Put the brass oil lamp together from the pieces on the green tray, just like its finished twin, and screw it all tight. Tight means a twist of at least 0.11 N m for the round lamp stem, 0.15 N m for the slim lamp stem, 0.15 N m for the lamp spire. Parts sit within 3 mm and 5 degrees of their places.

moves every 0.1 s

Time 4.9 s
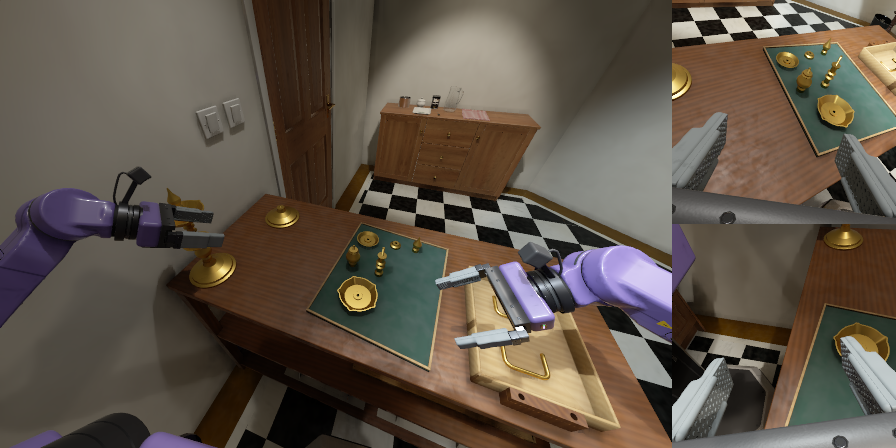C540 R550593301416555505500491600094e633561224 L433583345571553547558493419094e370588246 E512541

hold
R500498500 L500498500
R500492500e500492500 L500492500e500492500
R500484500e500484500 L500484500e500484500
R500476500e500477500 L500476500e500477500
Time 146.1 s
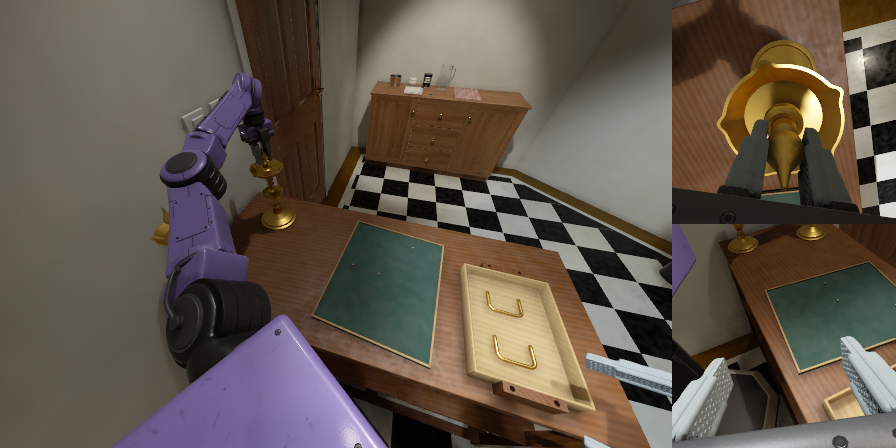C546 R582591261435555552558491581094e605559149 L438602427500600500565500576029e431563344 E548546

L500500500500565501500e501502502
L500500500500566501500
L499500500499565500500
L499500499500565500500
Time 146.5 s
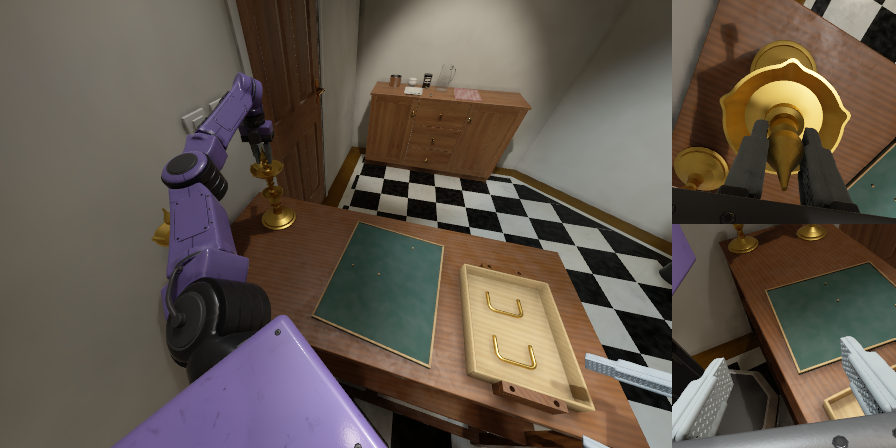C545 R582591261435555552558491581094e605559149 L438603427500600500600500492029e431564345 E548546

L500500500500565500500
L500500500500566500500
L500500500500566500500
L500500500500566500500
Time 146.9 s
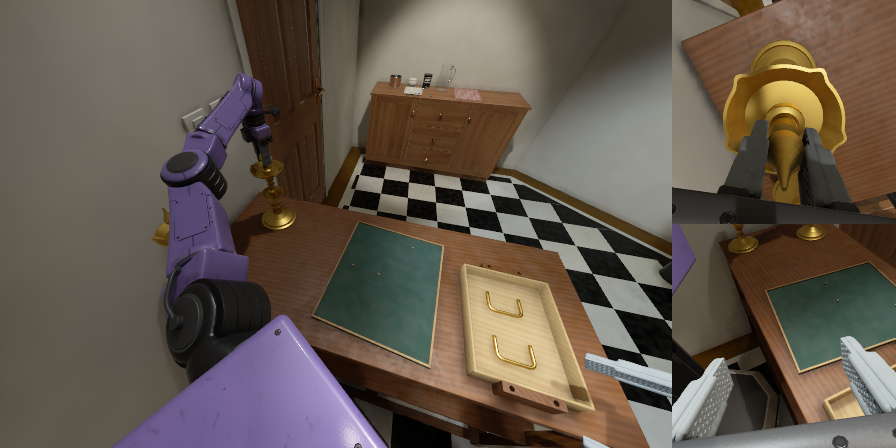C545 R582591261435555552558491581094e605559149 L438603427500600500560500420029e431563345 E548546

L500500500500565500500
L500500500500565500500
L500500500500565500500
L500500500500553500500
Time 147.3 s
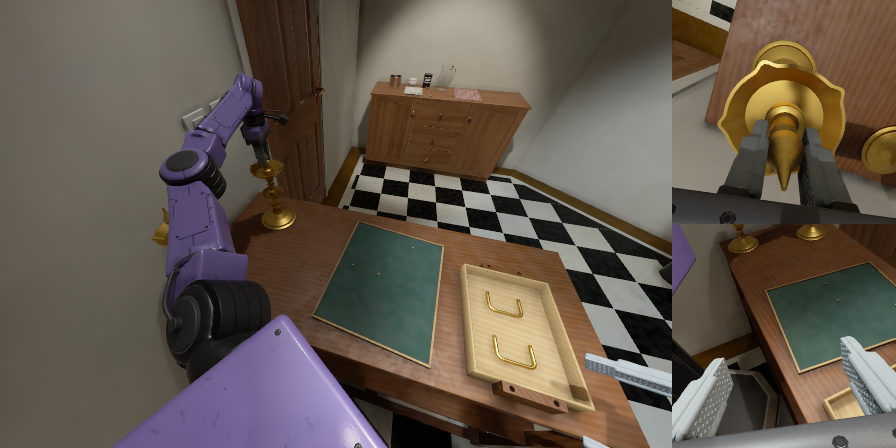C545 R582591261435555552558491581094e605559149 L438603427500600500492500400029e431563344 E548546

L499500500500531500500
hold
hold
hold
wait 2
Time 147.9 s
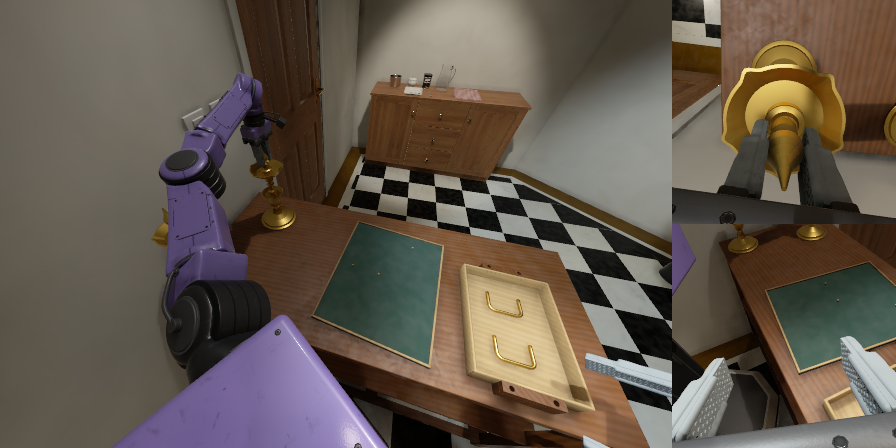C545 R582591261435555552558491581094e605559149 L438603427500600500465500406029e431562344 E548546

L500500500500500500515
L500500500500500500511
hold
hold
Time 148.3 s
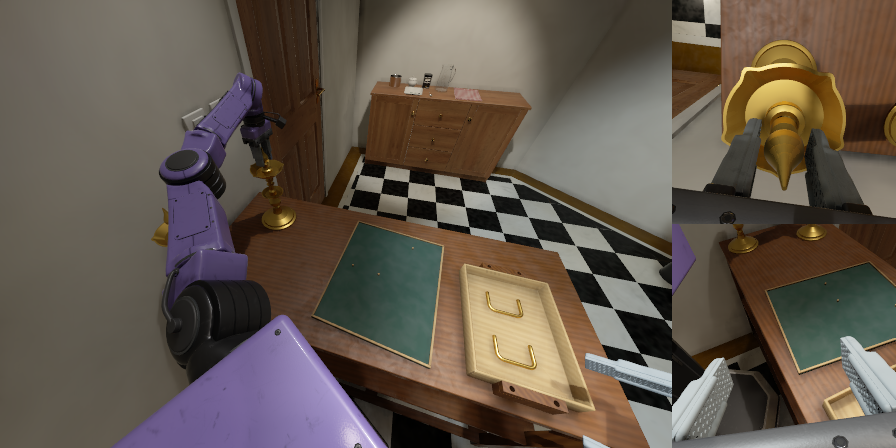C545 R582591261435555552558491581094e605559149 L438603427500600500465500406040e431562344 E548546

L500500499500487500500
L500500499500465500500
L500500500500446500500
L500500500500437500500
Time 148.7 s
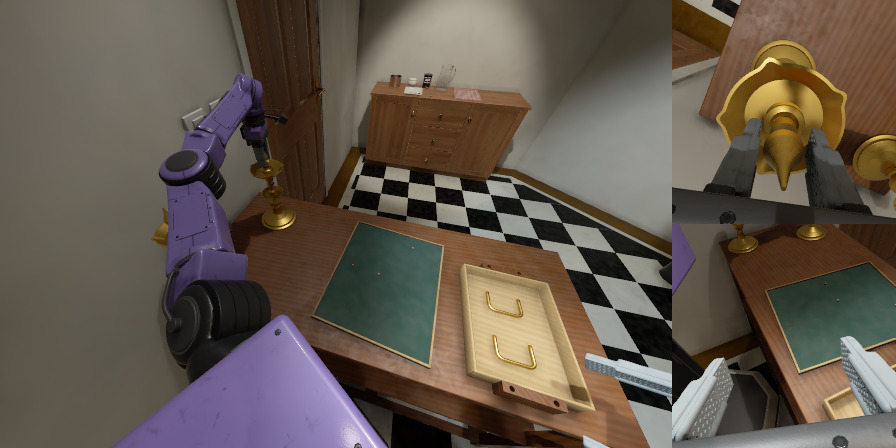C545 R582591261435555552558491581094e605559149 L438603427500600500511500401040e431563344 E548546

L500499500500435500500
L500499500500435500500
L500500500500435501500
L500500500500435501500
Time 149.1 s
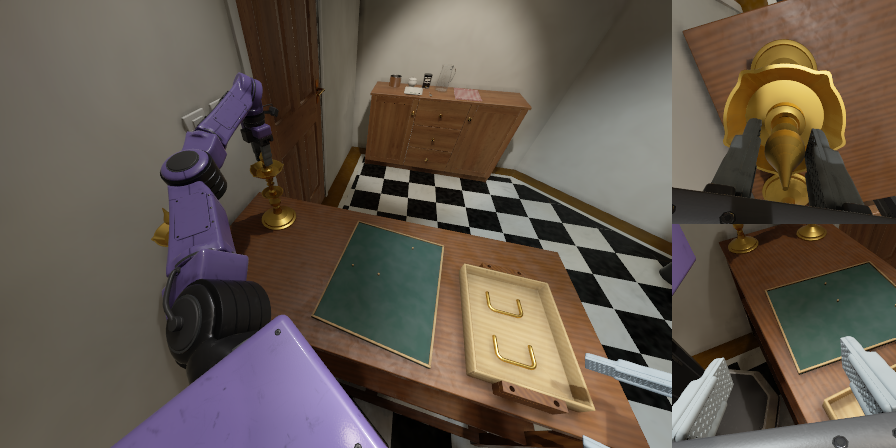C545 R582591261435555552558491581094e605559149 L438603427500600499574500433040e431563345 E548546

L500500500501434500500
L500500500501434500500
L500500500500435500500
L500500500500435500500
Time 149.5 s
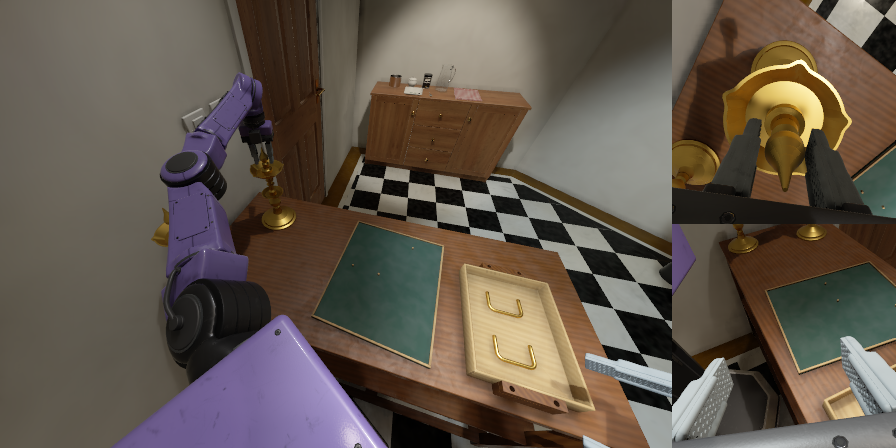C545 R582591261435555552558491581094e605559149 L438603427500600500598500521040e431563344 E548546

L500500500500435500500
L500500499500435500500
L500500499500435500500
L500500500500434500500e501505501
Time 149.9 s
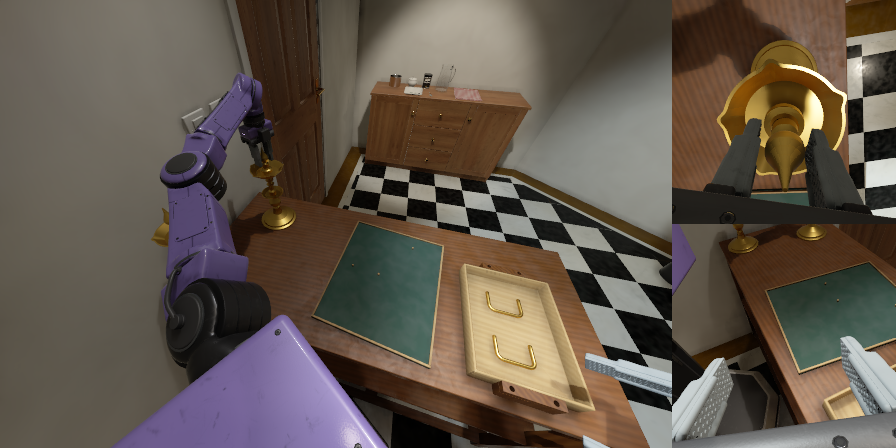C545 R582591261435555552558491581094e605559149 L438603426500600500550500587040e430564344 E548546

L500500500500434500500
L500500500500434500500
L500500500500435500500
L500500500500435500500
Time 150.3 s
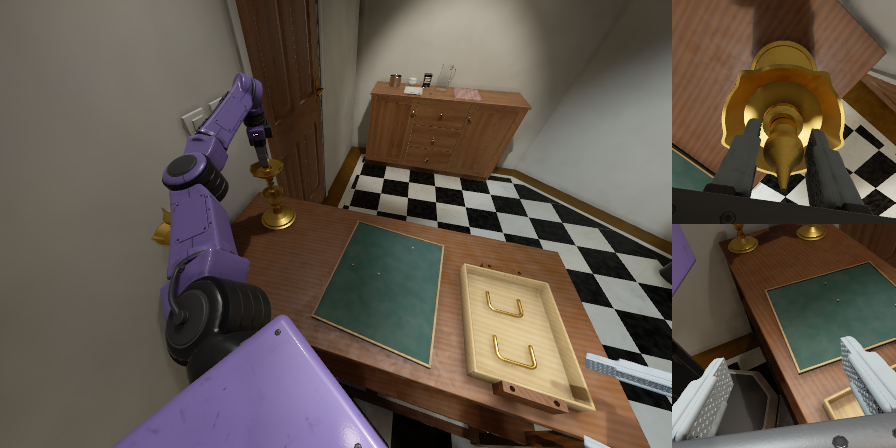C545 R582591261435555552558491581094e605559149 L438603427500600500468500595040e431565345 E548546

L500500499500435500500
L500499499500435500500
L500500500500435500500
L500500500500435500500
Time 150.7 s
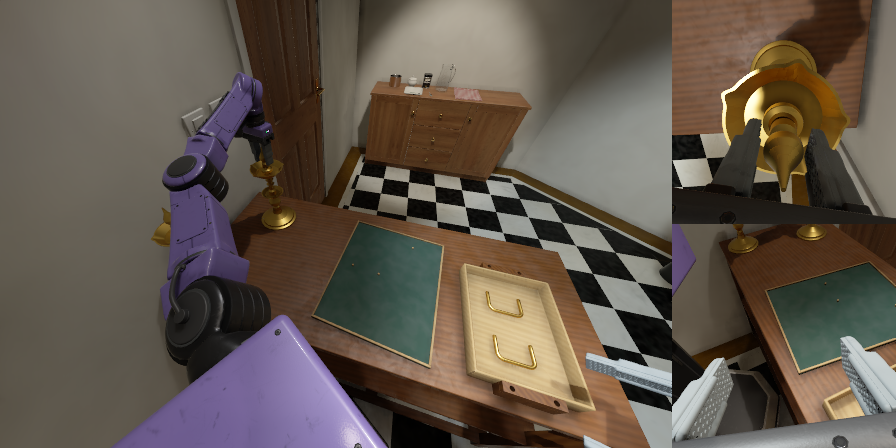C545 R582591261435555552558491581094e605559149 L438603427500600500409500540040e431565345 E548546

L500500500500447500500
L500499500500469500500
hold
hold
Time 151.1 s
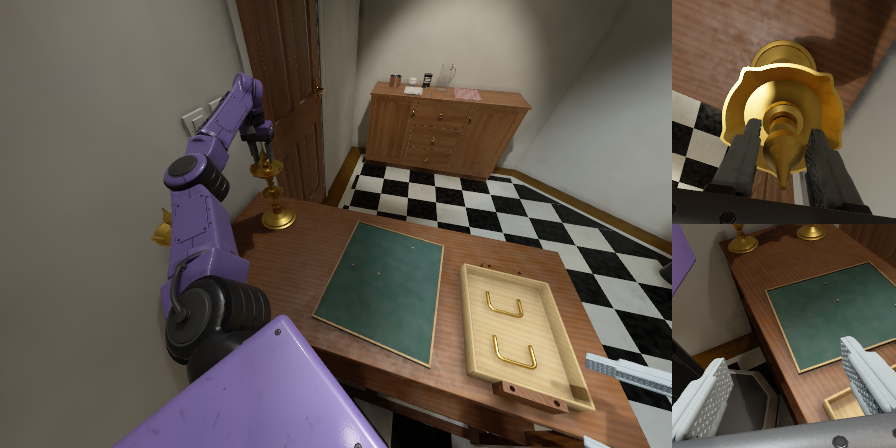C545 R582591261435555552558491581094e605559149 L438602427500600500400500504040e431565345 E548546

hold
L500500500500500500460
hold
hold
hold
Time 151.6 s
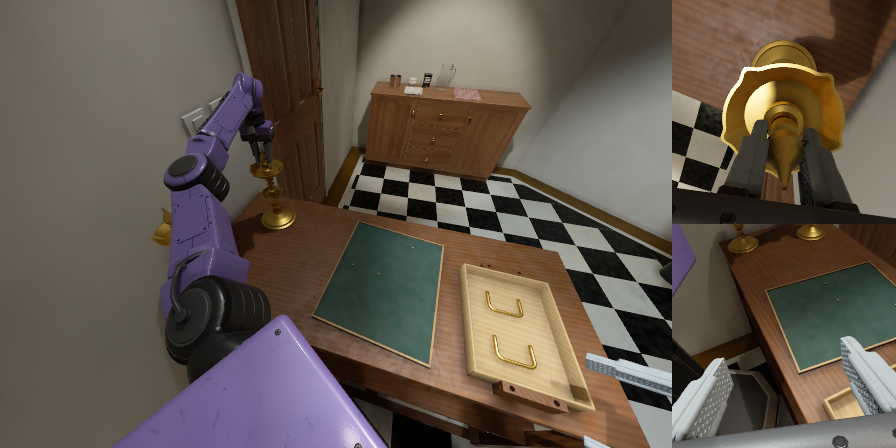C545 R582591261435555552558491581094e605559149 L438602427500600500400500503029e431565345 E548546

L500500500500504500500
L500500500500524500500
L500500500500546500500
L500500500500560500500
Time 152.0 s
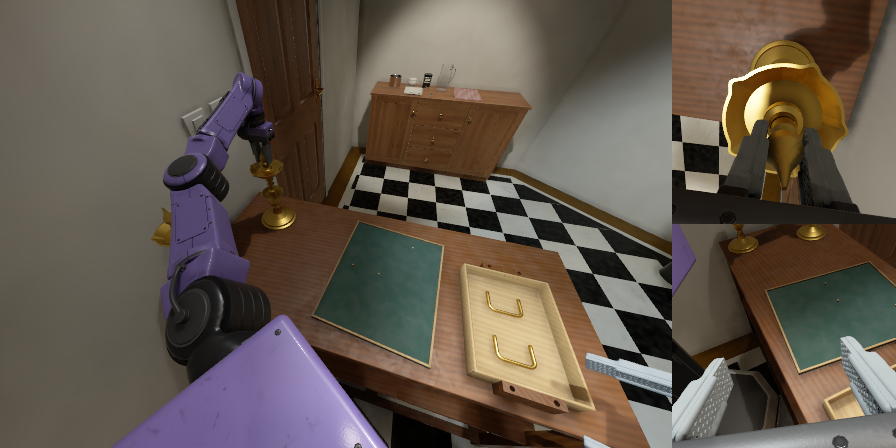C545 R582591261435555552558491581094e605559149 L438602427500600500408500539029e431565345 E548546

L500500500500564500500
L500500499499565500500
L499500499499565500500
L499501499499565500500
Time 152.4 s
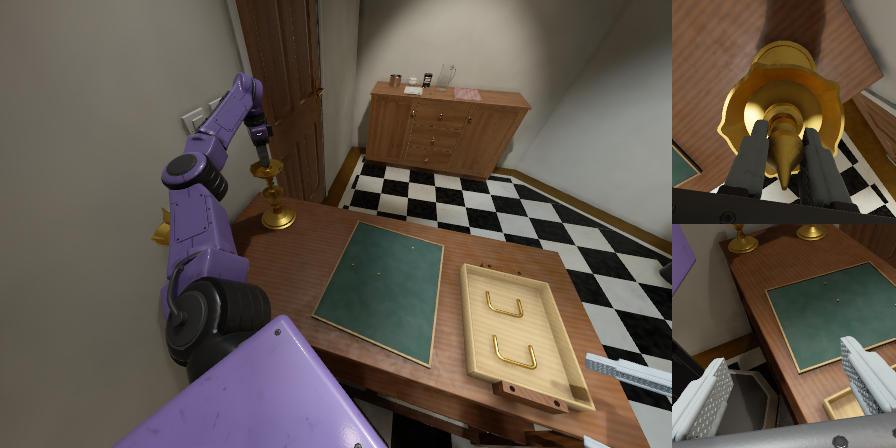C545 R582591261435555552558491581094e605559149 L438602427500600500467500594029e430565345 E548546

L500501500499565500500
L500501500499566500500
L500501500499566500500
L500501500499566500500
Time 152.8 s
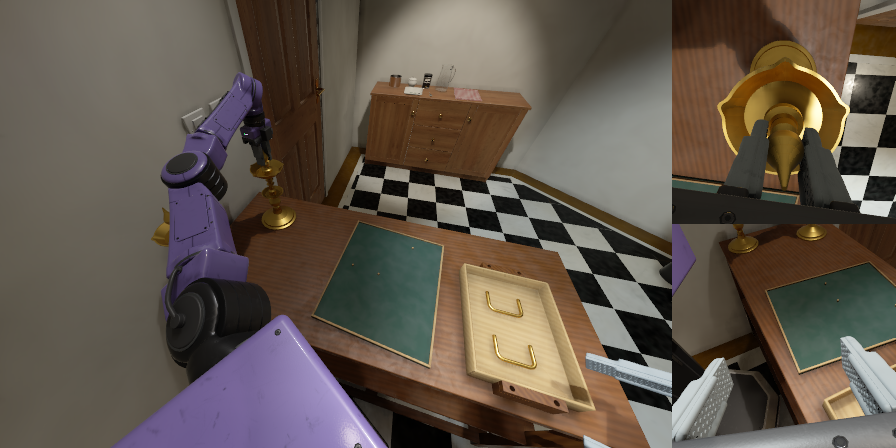C545 R582591261435555552558491581094e605559150 L438603427500600500548500588029e431564345 E548546

L499501499499565500500
L499501500499565500500
L499501500500565501500
L500501500500565501500
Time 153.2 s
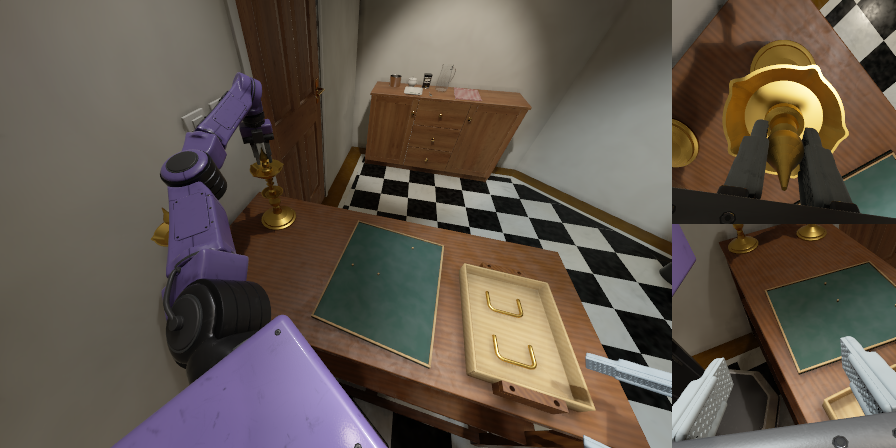C545 R582591261435555552558491581094e605559150 L438603427500600500597500523029e431563345 E548546

L500501500500566501500e499503499
L500501500500566501500
L499501500500565501500
L499501500500565500500
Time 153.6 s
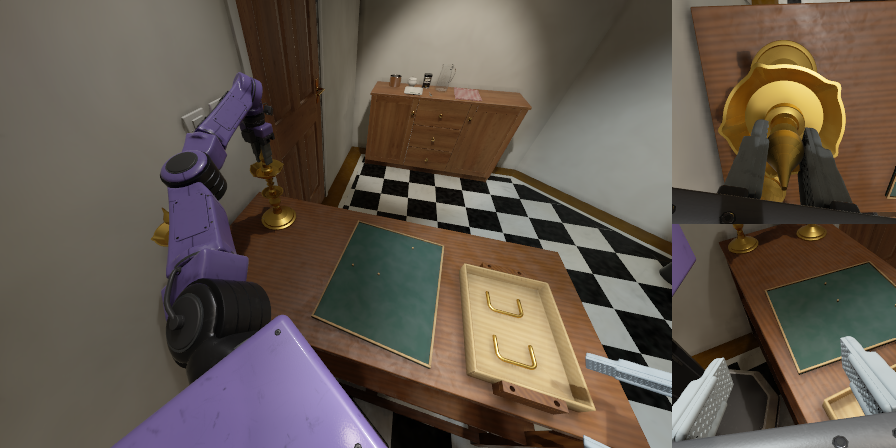C545 R582591261435555552558491581094e605559149 L438603426500600500588500452029e431564344 E548546

L499501500500565500500
L500501500500566500500
L500501500500566500500
L500501500500565500500
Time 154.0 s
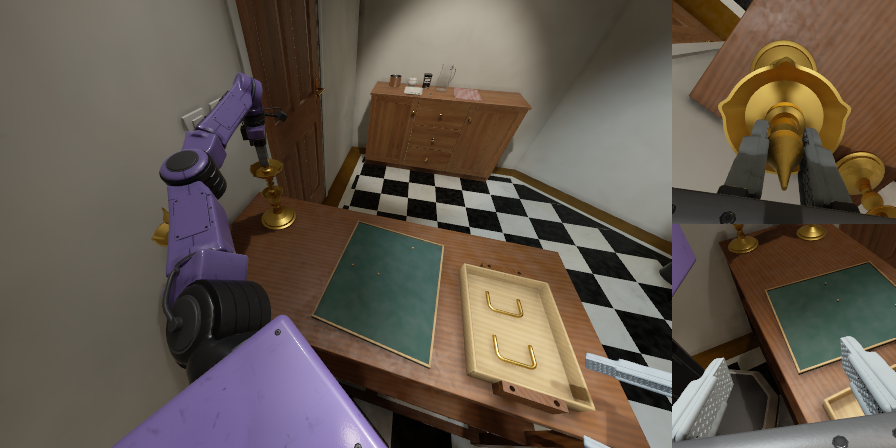C545 R582591261435555552558491581094e605559149 L438603427500600500512500401029e431563344 E548546

L500501500500561500500
L500501500500542500500
L500501500500521500500
hold
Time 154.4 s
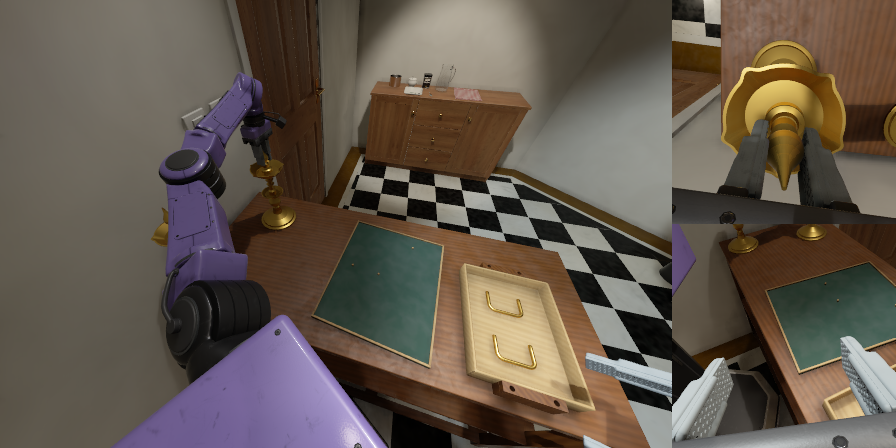C545 R582591261435555552558491581094e605559149 L438603427500600500465500406029e431562344 E548546

hold
hold
L500501500500499500514
L500501500500499500511
hold
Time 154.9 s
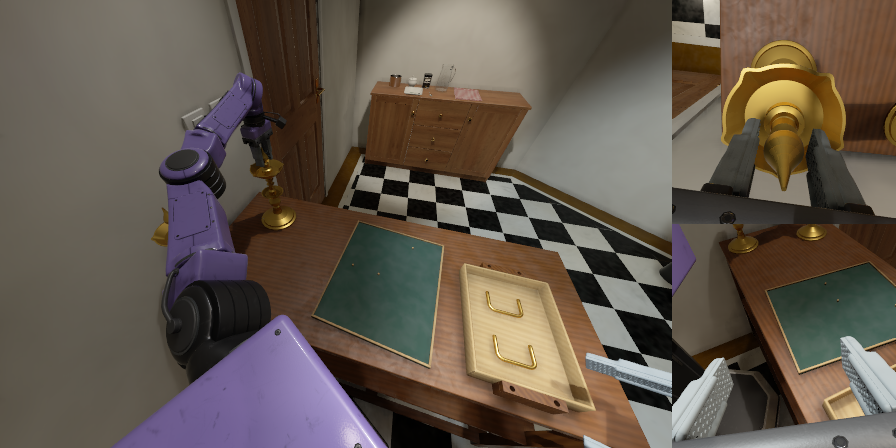C545 R582591261435555552558491581094e605559149 L438603427500600500465500406040e431562344 E548546

hold
L500499500500487500500
L500499499500465500500
L500499499500446500500
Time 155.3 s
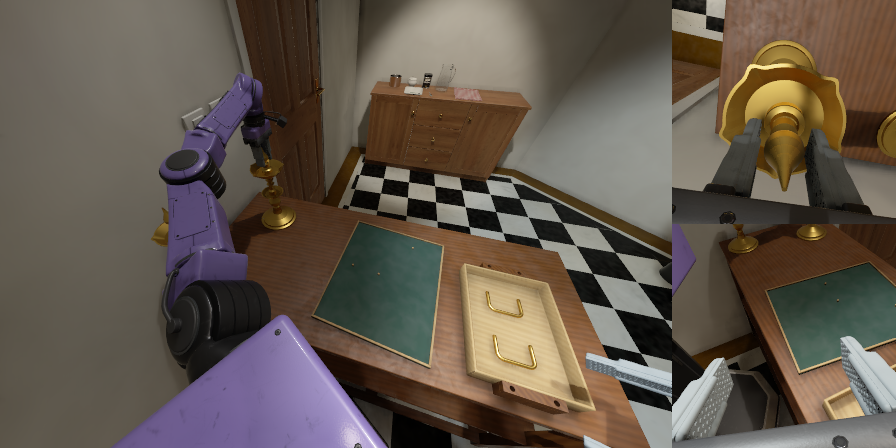C545 R582591261435555552558491581094e605559149 L438603427500600500482500402040e431562344 E548546

L500500500500437500500
L500500500500435500500
L500500500500435500500
L500500500501435500500
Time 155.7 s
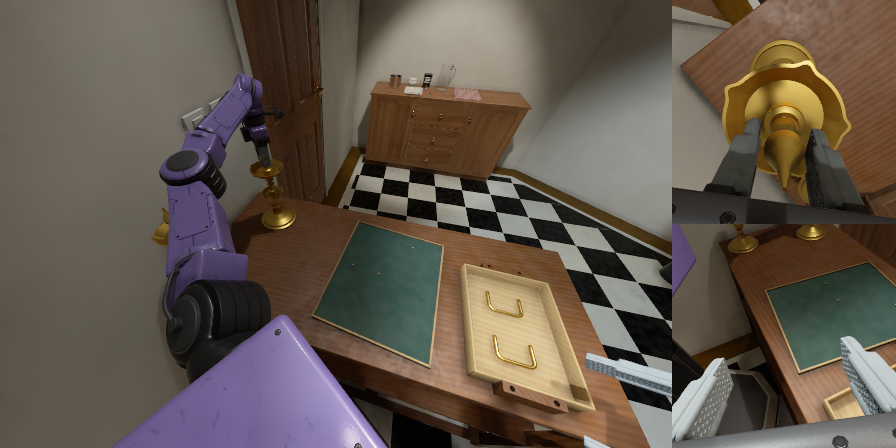C545 R582591261435555552558491581094e605559149 L438603426500600499559499419040e431563344 E548546

L500500500501435501500
L500500500500434501500
L500500500500434500500
L500500500500434500500
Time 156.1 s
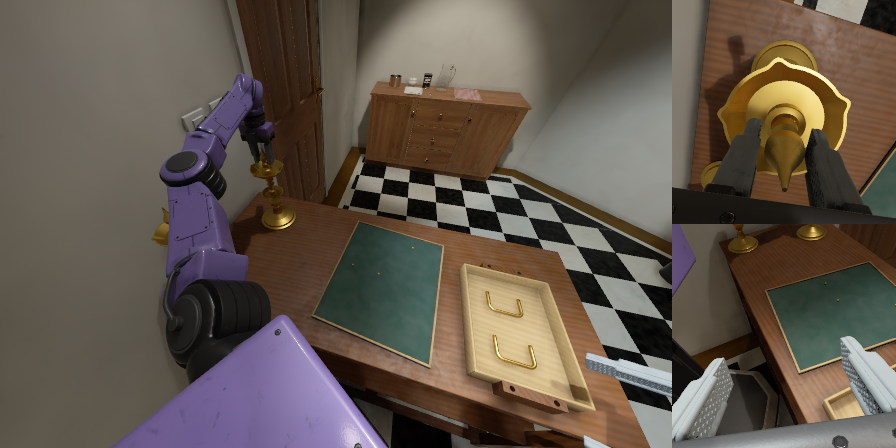C545 R582591261435555552558491581094e605559149 L438603427500600500598500480040e431563344 E548546

L500500500500435500500
L500499500500435500500
L500499500500435500500
L500499500500435500500
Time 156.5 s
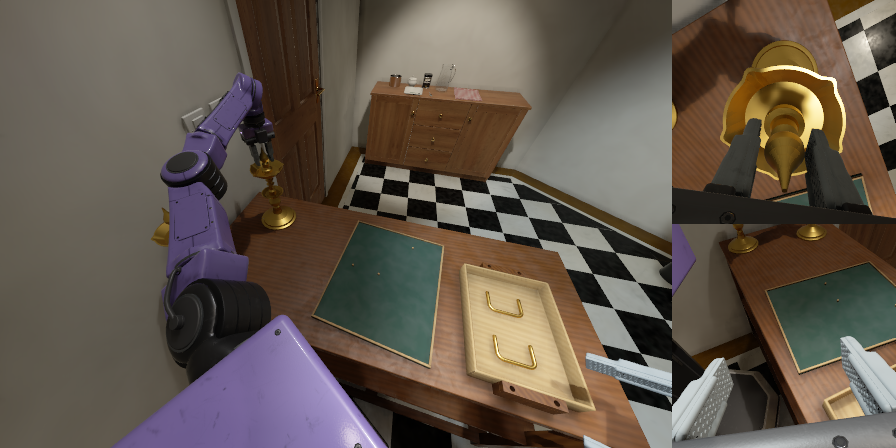C545 R582591261435555552558491581094e605559149 L438603427500600500574500567040e431563345 E548546

L500500500500435500500
L500500499500435500500e498506499
L500500499500434501500
L500500500500434501500
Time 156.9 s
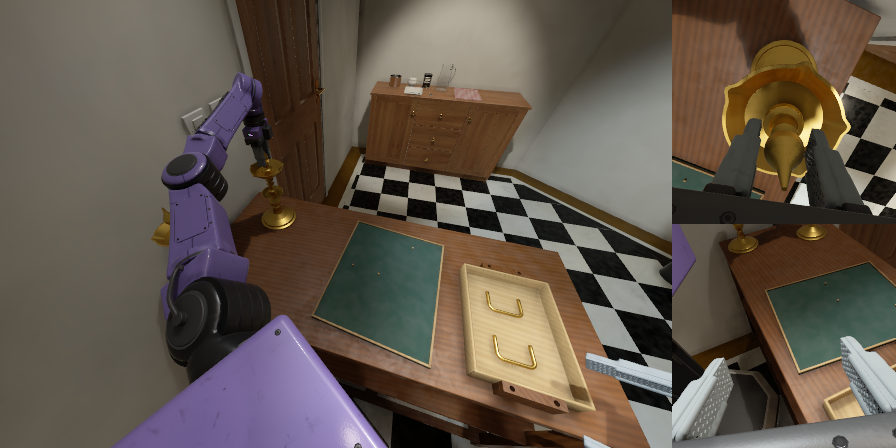C545 R582591261435555552558491581094e605559149 L438603427500600500510500599040e430565345 E548546

L500500500500435500500
L500500500500435500500
L500500500500435500500
L500500500500435500500
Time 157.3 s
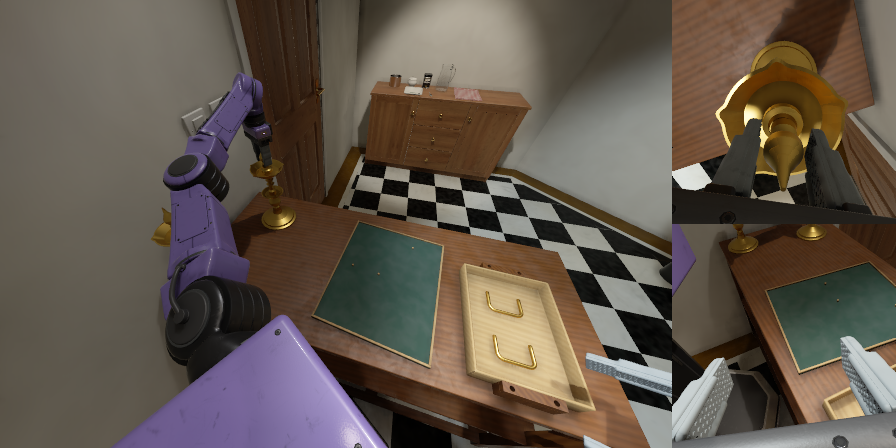C545 R582591261435555552558491581094e605559149 L438603427500600500425500567040e431565345 E548546

L500500500500435500500
L500500499500447500500
L500500499500469500500
hold
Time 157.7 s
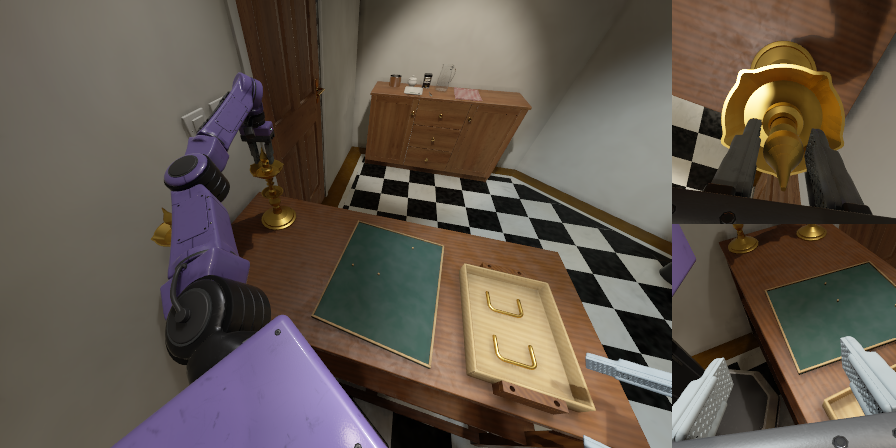C545 R582591261435555552558491581094e605559149 L438603427500600500400500508040e431565345 E548546

L500500500
hold
hold
L500500500500500500494
hold
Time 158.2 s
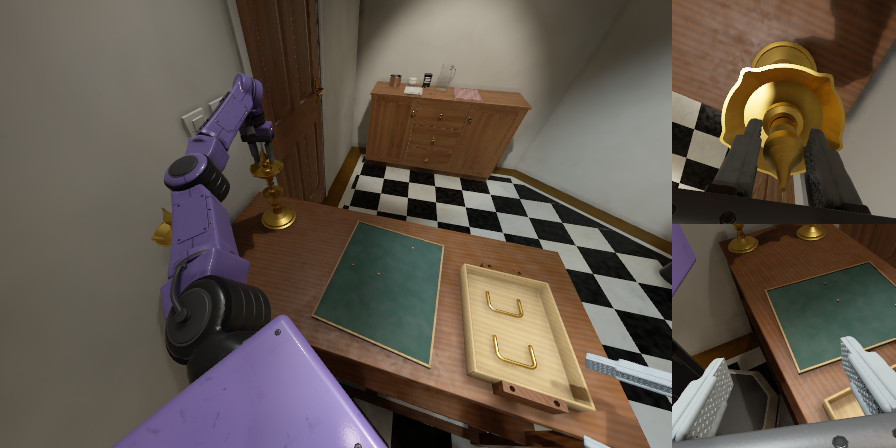C545 R582591261435555552558491581094e605559149 L438603427500600500400500504034e431565345 E548546

L500500500500500500494
hold
L500500500500500500494
hold
